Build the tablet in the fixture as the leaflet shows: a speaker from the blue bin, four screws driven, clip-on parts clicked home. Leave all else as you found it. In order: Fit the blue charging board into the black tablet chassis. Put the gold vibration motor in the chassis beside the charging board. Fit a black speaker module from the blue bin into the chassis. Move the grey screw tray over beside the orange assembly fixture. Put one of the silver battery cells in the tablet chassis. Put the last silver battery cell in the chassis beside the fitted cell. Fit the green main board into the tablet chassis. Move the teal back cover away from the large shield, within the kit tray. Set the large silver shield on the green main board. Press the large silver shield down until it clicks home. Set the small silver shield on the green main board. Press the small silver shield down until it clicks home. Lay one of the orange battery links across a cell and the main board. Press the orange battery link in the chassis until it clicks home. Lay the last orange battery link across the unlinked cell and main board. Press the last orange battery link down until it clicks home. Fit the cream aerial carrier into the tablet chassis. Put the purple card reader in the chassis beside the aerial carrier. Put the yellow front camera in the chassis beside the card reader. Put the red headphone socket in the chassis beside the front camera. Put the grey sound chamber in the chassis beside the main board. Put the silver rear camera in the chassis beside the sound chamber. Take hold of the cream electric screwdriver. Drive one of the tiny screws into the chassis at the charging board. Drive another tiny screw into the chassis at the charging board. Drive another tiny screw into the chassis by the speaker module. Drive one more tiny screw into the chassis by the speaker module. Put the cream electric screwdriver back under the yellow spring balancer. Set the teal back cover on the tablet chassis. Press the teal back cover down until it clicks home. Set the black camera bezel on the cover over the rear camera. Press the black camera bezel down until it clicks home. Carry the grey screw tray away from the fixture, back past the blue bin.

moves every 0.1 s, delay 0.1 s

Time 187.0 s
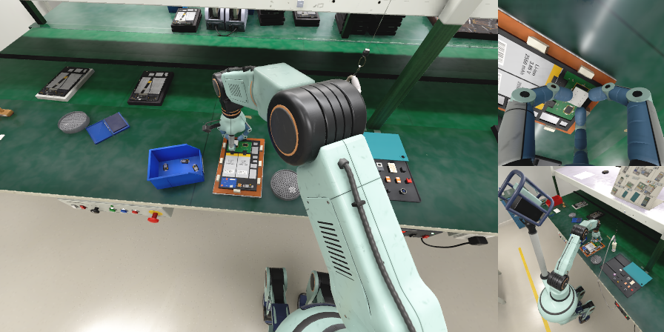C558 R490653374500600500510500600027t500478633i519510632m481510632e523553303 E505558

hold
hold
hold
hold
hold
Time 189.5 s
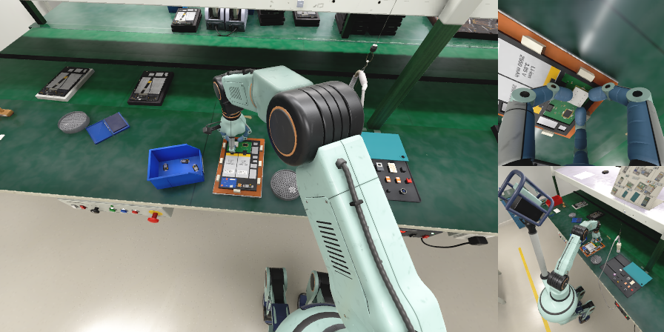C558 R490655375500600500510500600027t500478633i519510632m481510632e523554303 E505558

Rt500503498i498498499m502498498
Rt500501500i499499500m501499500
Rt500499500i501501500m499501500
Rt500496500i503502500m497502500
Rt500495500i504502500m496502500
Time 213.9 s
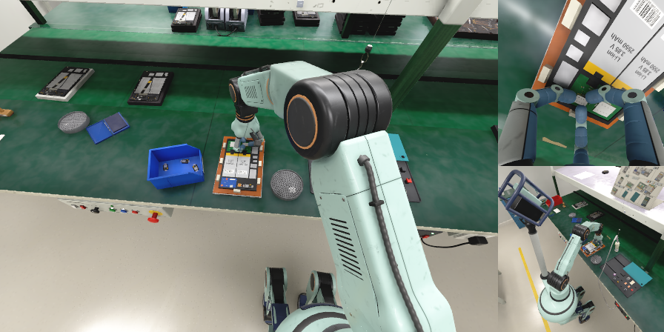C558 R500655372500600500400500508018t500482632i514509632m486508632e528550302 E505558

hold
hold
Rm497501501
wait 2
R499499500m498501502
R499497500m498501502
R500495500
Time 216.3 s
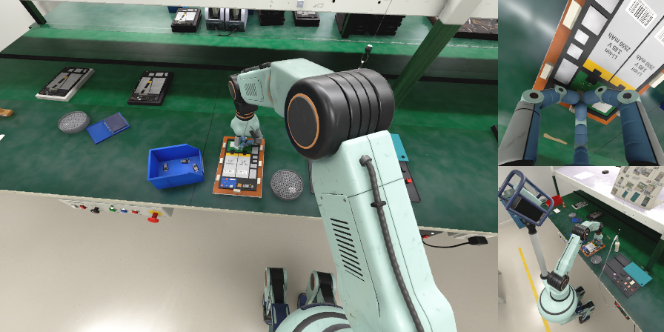C558 R500654373500600500400500508007t500488633i510506633m490505633e528549302 E505558

R500503500t500505497i493496495m507496495
R500502500500502500500t500508495i489494492m511494492
R500501500500508500500t500509494i488493490m512494490
R500501500500513500500t500498502i502502502m497503502
R500501500500510500500m497503503
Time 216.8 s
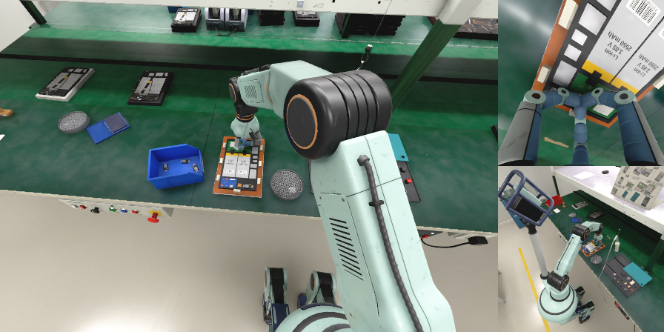C558 R500655372500600500401500514000t500492630i506503630m494502630e528550302 E505558

R500502500i503502502
R500505500i502501502
R500508500t500499502i502501502
R500510500t500498502
R500513500t500498503i503501503
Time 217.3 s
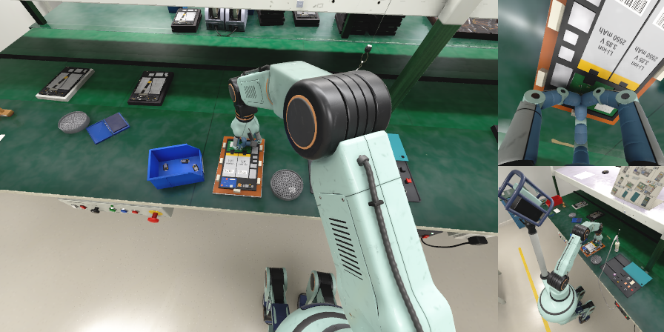C558 R500655373500600501403499522001t500491631i507504631m493504631e528550303 E505558

Ri503502503m498502503
Rt500498502i502501502m499501502
Rt500501500i497498499m503498499
Rt500505497i493496495m507496495
R500512499t500508495i488493491m512493491
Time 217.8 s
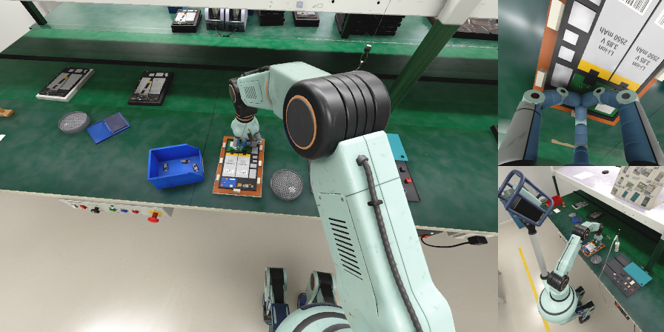C558 R500656373499600501403499522002t500491630i507504630m493504630e528550303 E505558

Rt500509495i487493491m513493491
hold
hold
R500505498t500507497i490495493m510494493
R500500498t500506497i491495494
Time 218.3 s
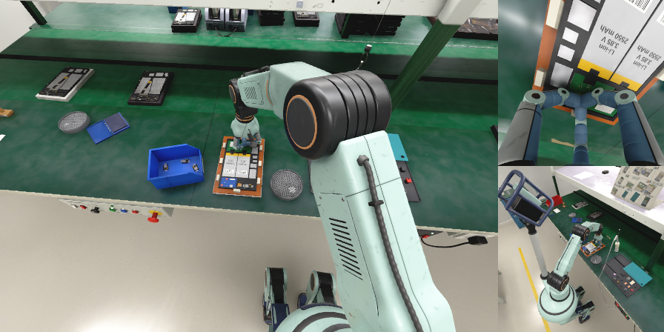C558 R500656373499600502403499522000t500492629i506503629m494503629e528550303 E505558

R500497499t500502498i495498496m505497496
R500494499t500493501i504503500m496502500
R500491500t500488503i511507503m489506503
R500490500t500489503m489507503
R501491500
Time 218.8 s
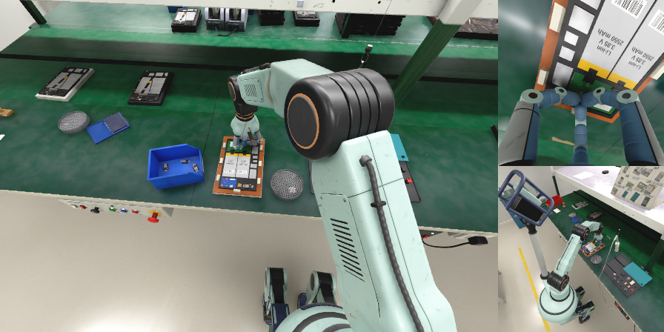C558 R500653372500600500402500522008t500486631i509505630m490505630e528549302 E505558

R502493500
hold
hold
hold
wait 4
R504489494500502500500t500497500i504502500m497501500
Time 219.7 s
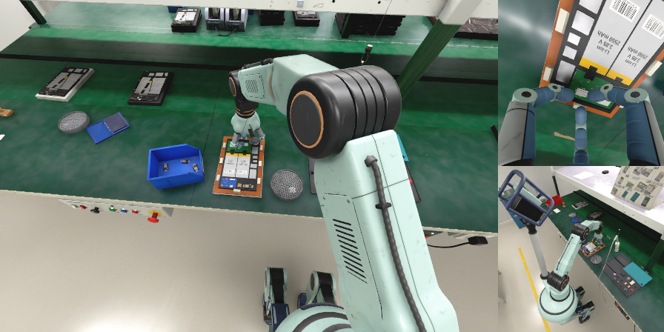C558 R500650372500600500402500522024t500480633i517510633m482510633e529547301 E505558

R510478486500504500500
R521475472500508500500m498501500
R530478460500512500500i501501500
R534480454499514500500
R535480452499514500500
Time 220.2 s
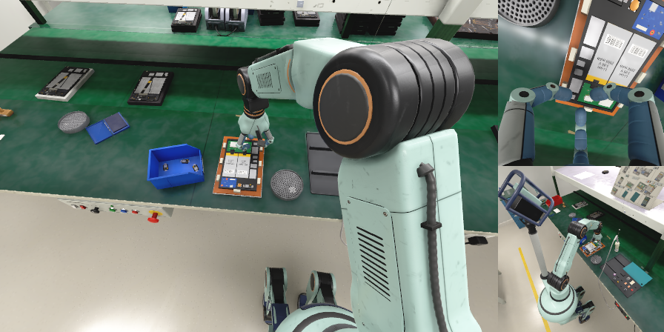C558 R508641361500600501406499533030t500477633i520512633m480511633e535533291 E505558

R536481452499514499500
R536481452499514499500
R535482453499514500500
R536481453499514500500
R535481453498514500500
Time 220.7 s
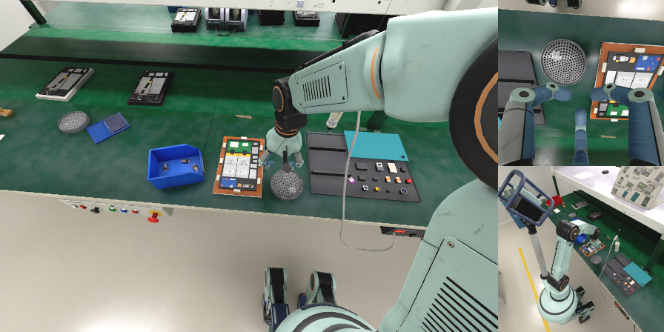C558 R527631335499600502418499557031t500477633i520512633m480511633e547515268 E505558

R535482453498514499500
R538482454499514499500
R541484457499514500500
R546487462499514500500
R551490467499514499500
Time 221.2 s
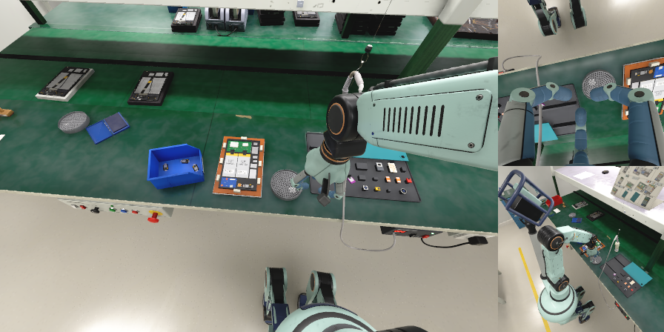C558 R546621310499600501435498576031t500477633i520512633m480511633e554506240 E505558

R555494474498514499500
R558498480498514499500
R560503488499514499500
R561506496499514498500
R558513510499514498500
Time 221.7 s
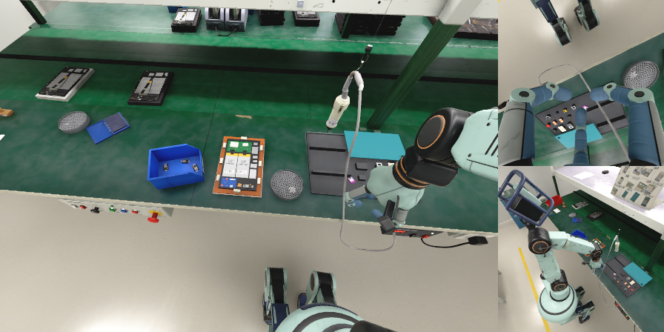C558 R576619296498600501457499590031t500477633i520512633m480511633e549505231 E505558

R553519523500514499500
R546525535500514499500
R539527541500514498500
R535528544500514498500
R534528545500514499500
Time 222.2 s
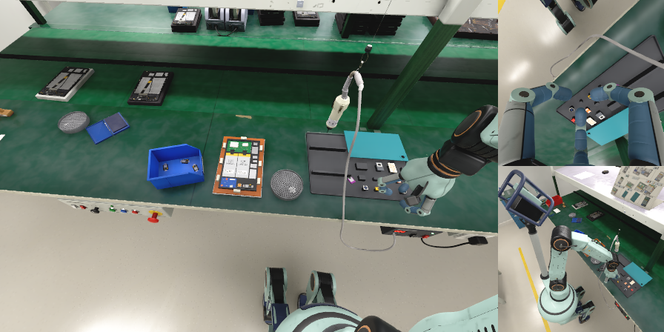C558 R602629308499600500483500599031t500477633i520512633m480511633e562510256 E505558

R534529545501514499500
R533529543501513499500
R526527534501511499500
R518525524501509499500
R509520513
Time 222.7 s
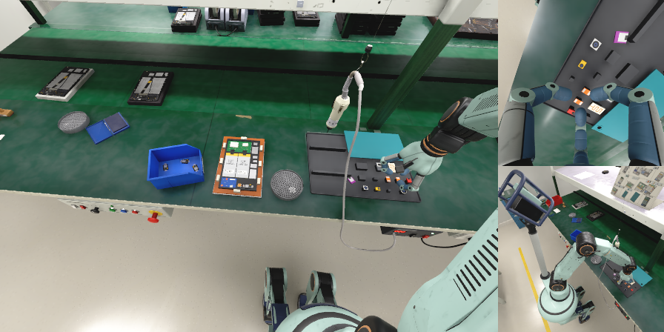C558 R619644329499600499507501600031t500477633i520512633m480511633e578525278 E505558

R504514505
R501507501
hold
hold
hold
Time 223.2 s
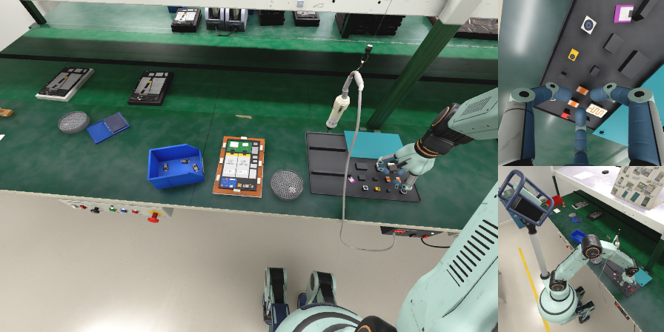C558 R622650333500600500511500599031t500477633i520512633m480511633e581530282 E505558

hold
R500505500t500502499i499499499m502499499
R499510500t500504498i496497498m504498498
R499511501t500501500i499499500m501500500
R500509501t500502499i497499499m503499499
R500508500t500502501i498499501m502499501
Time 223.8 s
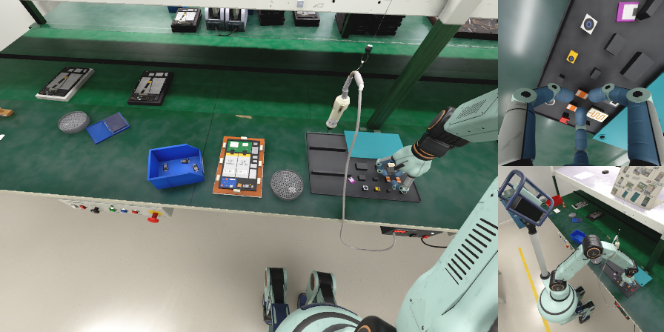C558 R622653333500600500511500599025t500479632i518510631m482510632e582531284 E505558

R500506500t500501500i498499500m502499500
R500504500t500501501i499499501m501499501
R500503500t500501499i498499499m502498499
R500502500t500499500i501500500m499500500
R500501500t500501500i500500501m499500500
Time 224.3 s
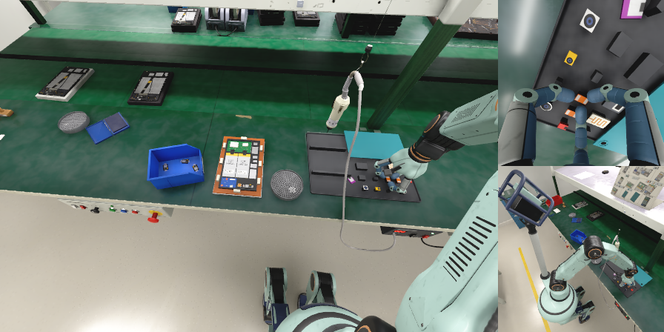C558 R622656333500600500511500599021t500481632i516509632m484509632e583533285 E505558

Rt500504501i497498501m504498501
Rm504498501
Rt500505500i495497500m504498500
Rt500505500i495497500m505497500
Ri495497500m505497500
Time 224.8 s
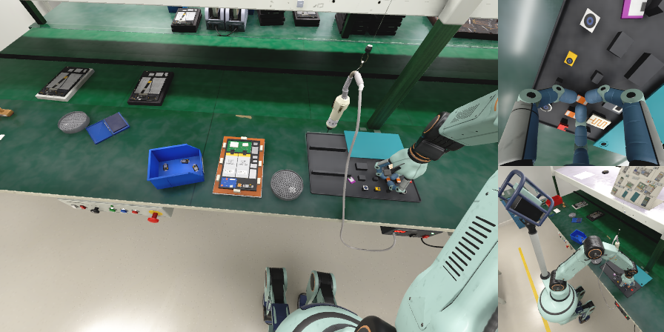C558 R622657333500600500511500599013t500485633i513507633m487507633e583533285 E505558

Rt500500499i498499498m502499498
Rt500502497i495498495m505498495
hold
Ri496498497m504499497
hold
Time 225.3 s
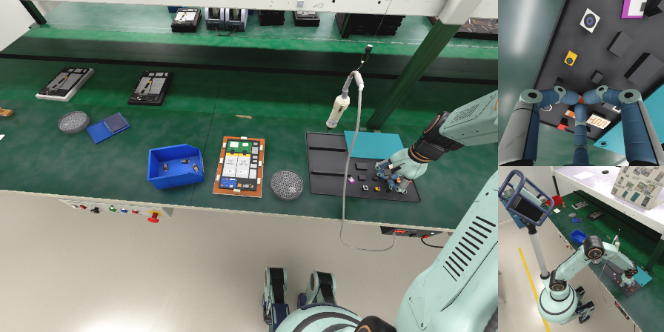C558 R622656333500600500511500599009t500487631i511506632m489506632e583533285 E505558

hold
Rm504499498
R500500500
R500499500i495499498
R500498500t500501500i496499498
R500496500i497500498m503500498
R500494500
R500493500m503500499
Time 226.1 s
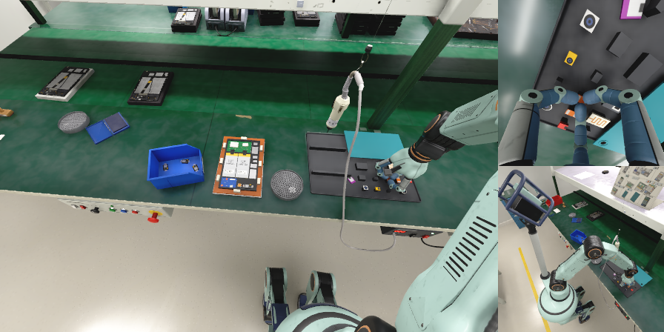C558 R622656333500600500511500599009t500487632i511506632m489506632e582532285 E505558

R500492500
R500490500t500499500m502500499
R500490500i497500499
R500493500t500500499i497499499m502499499
Rm503499498
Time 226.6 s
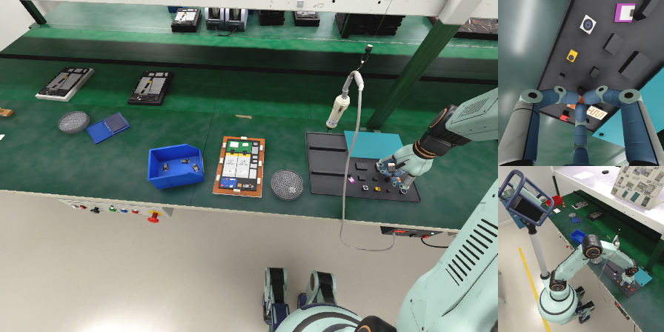C558 R622651333500600500511500599009t500487632i511506632m489506632e581530283 E505558

Rt500501499i497499498
hold
hold
R496488495
R489475488
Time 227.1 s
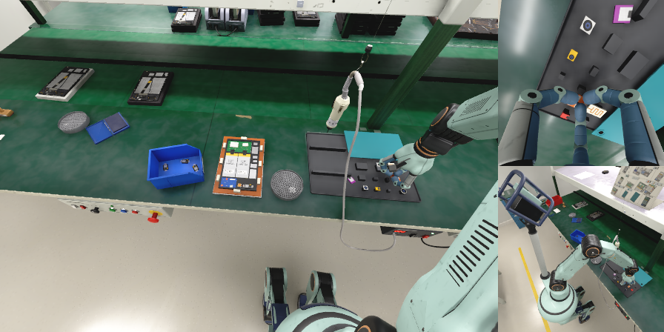C558 R622650333500600500511500599009t500487631i511506632m489506632e581530282 E505558

R478468476i496498498m504498498
R469467465
R464467460
R463468459t500502499
R461468460
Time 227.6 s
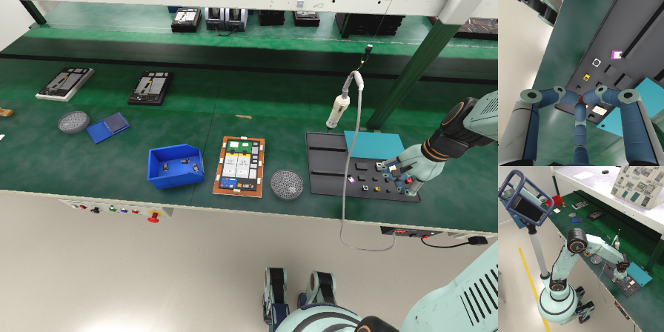C558 R609634319501600501511499599009t500487631i511505632m489505632e568515266 E505558

R458470463
R451475473i496499497
R444480484
R440488498499499502500
R436495509
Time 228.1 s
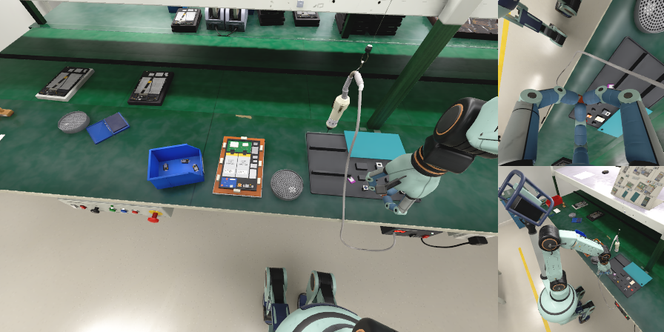C558 R583620303501600501511499599009t500487632i511505632m489505632e552506240 E505558

R437500517
R438504522
R441508526
R443512530
R445516535
